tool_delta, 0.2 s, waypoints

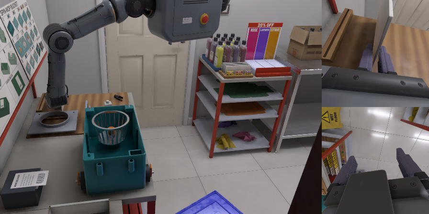R 130 536 1954, 0 100 0, 85 0 52, 94. L -519 721 1355, -17 47 87, 98 -1 20, 18. Base. Camera 795, 2 48 88, 100 -4 0

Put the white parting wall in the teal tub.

R500500501 L526500486501473500500 B500500500
